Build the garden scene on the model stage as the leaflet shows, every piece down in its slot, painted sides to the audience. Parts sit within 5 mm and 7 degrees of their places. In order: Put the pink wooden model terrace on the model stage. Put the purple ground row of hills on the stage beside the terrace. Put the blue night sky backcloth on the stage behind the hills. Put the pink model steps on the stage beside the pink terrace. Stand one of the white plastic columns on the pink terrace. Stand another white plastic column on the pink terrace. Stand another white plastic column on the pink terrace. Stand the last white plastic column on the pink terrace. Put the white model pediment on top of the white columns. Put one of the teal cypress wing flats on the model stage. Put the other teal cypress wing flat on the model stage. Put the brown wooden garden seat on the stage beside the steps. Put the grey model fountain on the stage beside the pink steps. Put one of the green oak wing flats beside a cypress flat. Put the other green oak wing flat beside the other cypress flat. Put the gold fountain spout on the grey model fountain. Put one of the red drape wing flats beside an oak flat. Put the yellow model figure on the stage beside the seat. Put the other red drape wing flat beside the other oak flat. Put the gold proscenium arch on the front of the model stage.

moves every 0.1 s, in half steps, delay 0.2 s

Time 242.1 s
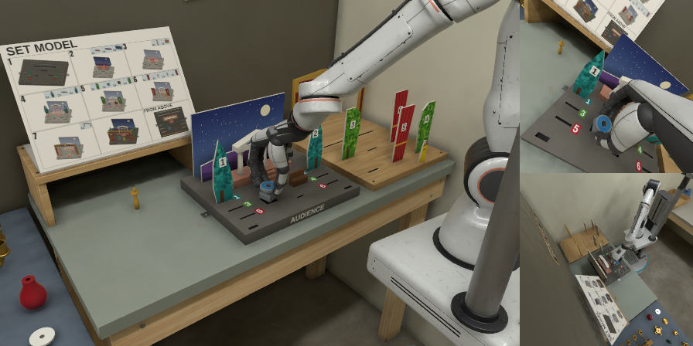C529 R508642493500600500442500581037t522536677i534595678m509595678r485561579l469559572e605513437

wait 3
R501498502500504500500
R501498502500510500500
R503500501500514500500
R502500499501514502500
R502500499501512502500
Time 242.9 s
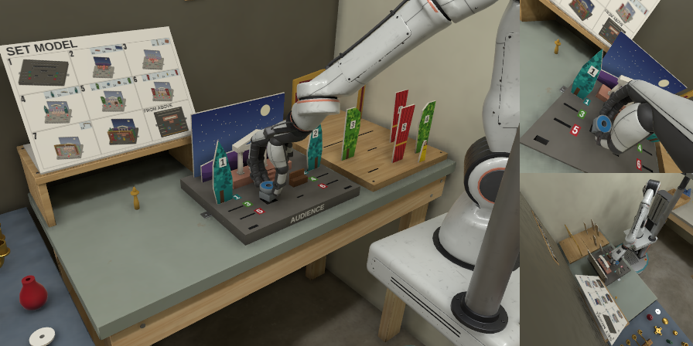C529 R508642493500600500447500585037t522536677i534595678m509595678r485561579l469559572e604513438

R503500501500512500500t502519495i498490497
R501500502500514500500
R501500502500514500500
R502500499500512500500
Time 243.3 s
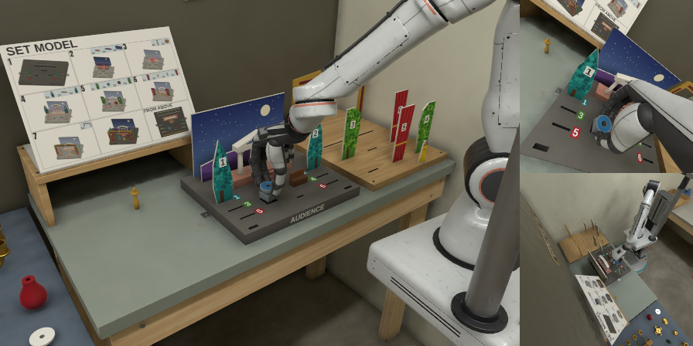C529 R508642493499600500456499590037t522536677i534595678m509595678r485561579l469559572e603513438

R503500501498512501500
hold
R503498501500502500500
hold
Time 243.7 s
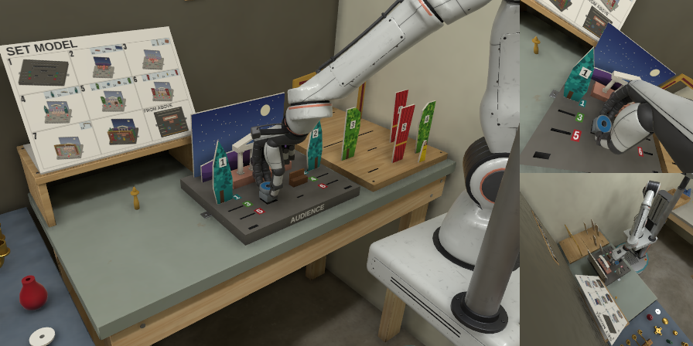C529 R508643493498600500463500593037t522536676i534595678m509595678r485561579l469559572e601513438

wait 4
R502500499
R502504499501500497500
R502504499
R500504500
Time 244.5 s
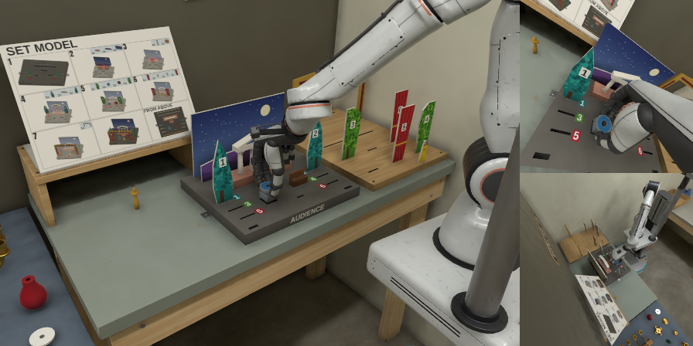C529 R508643493499600500463499593037t522536676i534595678m509595678r485561579l469559572e601514438

hold
R503502501
R503502501
hold
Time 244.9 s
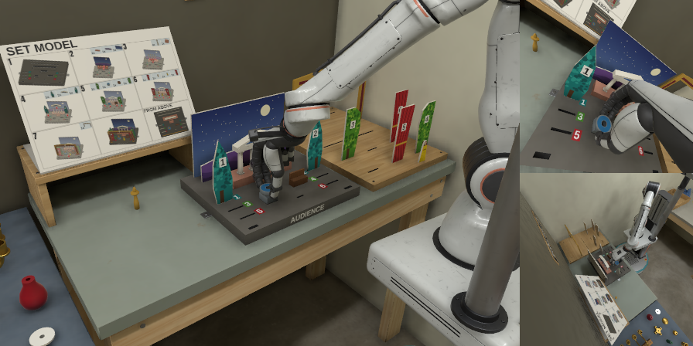C529 R508644493500600500463500593037t522536676i534595678m509595678r485561579l469559572e600514438

R502504499
R502506499
R502508499
R503508501
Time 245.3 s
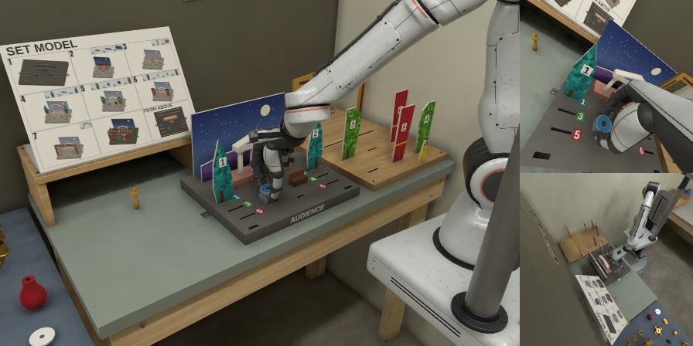C529 R508645493500600500463500593037t522536676i534595678m509595678r485561579l469559572e599514439

R503510501
R503510501
R502506499
R502502499
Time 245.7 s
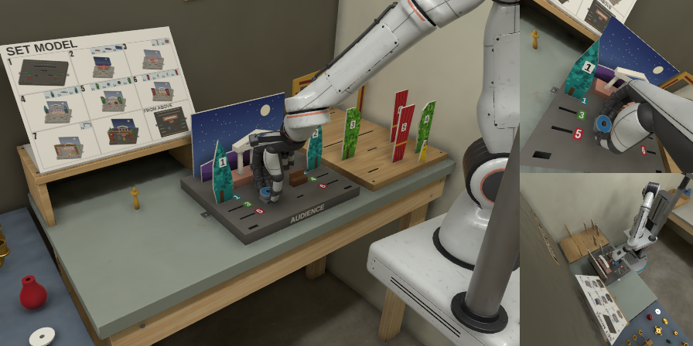C529 R508647493500600500463500593037t522536676i534595678m509595678r485561579l469559572e597514439

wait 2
Rt501514497i499493499m500493498
Rt500505499i500498499m500498499
Rt500499500i500501500m500501500
Rt500499500i500501500m500501500
Rt500498500i500502500m500502500
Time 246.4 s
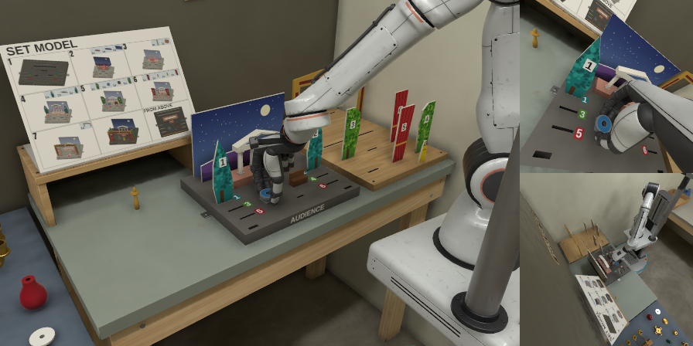C529 R508648493500600500463499593040t522535677i534596678m509596678r485561579l469559572e597514439

Rt500498500i500502500m500502500
Rt500495500i500506500m500507500r500499502l500499502
Rt500494500i500507500m500508500
Rm500506500r500497508l501497507
Rt500498500m500502500r500498505l501499504
Rr501496506l502497505
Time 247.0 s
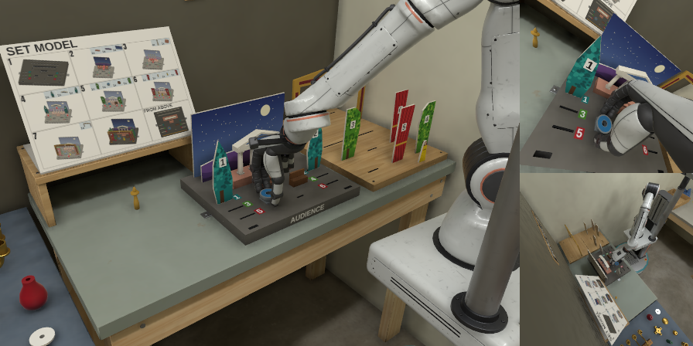C529 R508648493500600500463500593053t522529677i534603678m509604678r485560582l468558574e597514439

Rr501498505l501498504
Rl501498504
R503496501r500500503
R503494501r499501502l500501502
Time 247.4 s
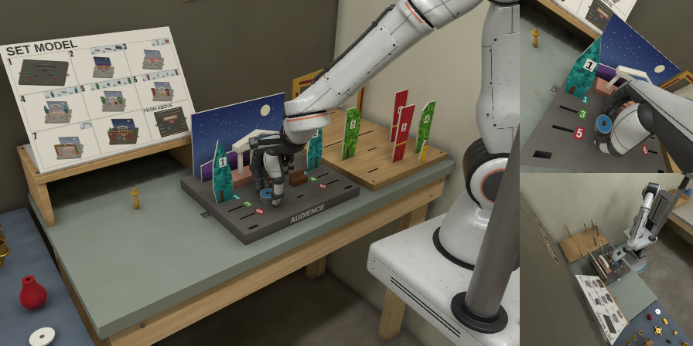C529 R508648493500600500463500593056t521528677i534605678m509605678r487556590l470554581e597514439

R503488501r499501502
R500482500l500501502
R500476500r500501501
R502478499
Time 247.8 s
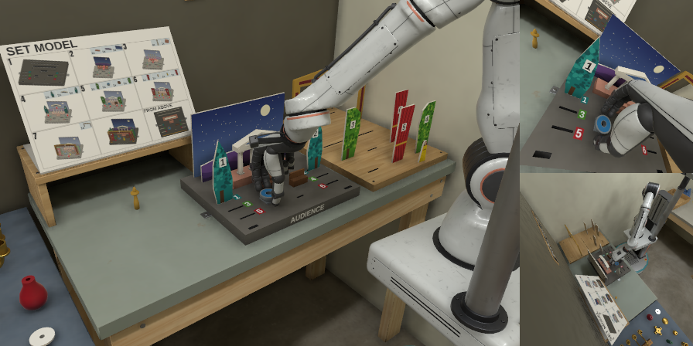C529 R508646493500600500463499593056t521528677i534605678m509605678r486557593l469555584e599514439

R503486501
hold
R501498502
hold
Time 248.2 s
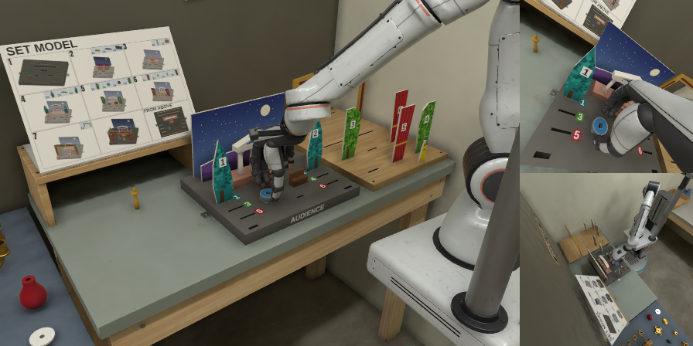C529 R508643493500600500463500593056t521528677i534605678m509605678r486557594l469555585e601514438

hold
hold
R503466501t500506500i500495500m500494500
R503430501t500511500i500489500m500488500
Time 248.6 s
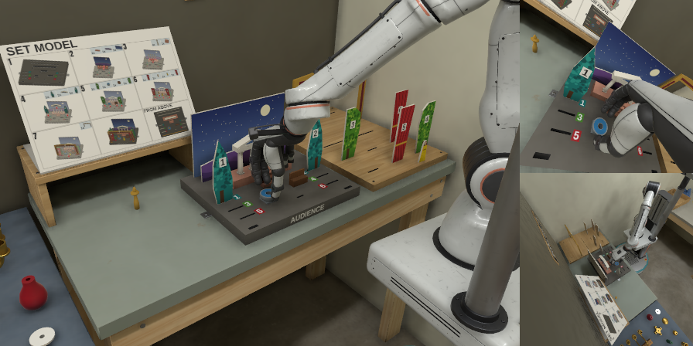C529 R508643493500600500463500593056t521528677i534605678m509605678r486557594l469555585e601514438

R504398504t500512500i500489500m500487500
R513388513500498500500t500511500i500489500m500488500
R531390534499496503500t500508500i500496500m500494500
R549404553497494504500t500503500i500495500m500497500
